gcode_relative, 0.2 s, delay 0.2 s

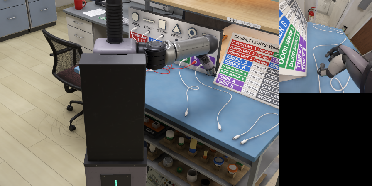R 410 -508 936, 14 -42 -90, -98 -16 -8, 14, tips 14 20 90, 14 58 92, 5 36 62, -8 34 56. Base. Camera -1185 -74 1796, 85 -2 -52, -2 -100 1

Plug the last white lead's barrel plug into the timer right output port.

G91 G1 X-37.3 Y-9.5 Z-0.7 A1.5 B-2.7 C-12.0 S14.3
